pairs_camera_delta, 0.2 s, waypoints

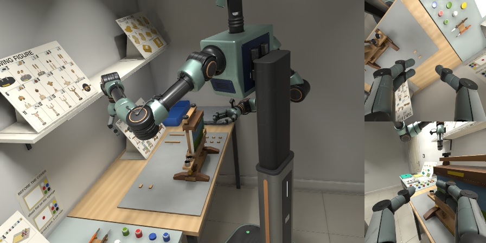R 199 -3 1591, -73 38 -56, -66 -20 73, 41, tips 0 -29 145, 12 29 147, -12 28 146. L -268 40 1364, 14 89 42, -87 32 -38, 41, tips 0 29 145, 12 -29 147, -12 -28 146. Base. Camera 992, -15 -89 -42

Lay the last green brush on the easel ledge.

R: position x=-1 y=+0 z=+1 rotation rx=+0.2 ry=-0.3 rz=-0.3 grip=+1 thumb thumb_x=+0 thumb_y=+0 thumb_z=+0 index index_x=+0 index_y=+0 index_z=+0 middle middle_x=+0 middle_y=+0 middle_z=+0 | L: position x=-1 y=+0 z=+1 rotation rx=-0.1 ry=+0.0 rz=-0.3 grip=+1 thumb thumb_x=+0 thumb_y=+0 thumb_z=+0 index index_x=+0 index_y=+0 index_z=+0 middle middle_x=+0 middle_y=+0 middle_z=+0 | base forward=+0 left=+0 turn_left=-0.1
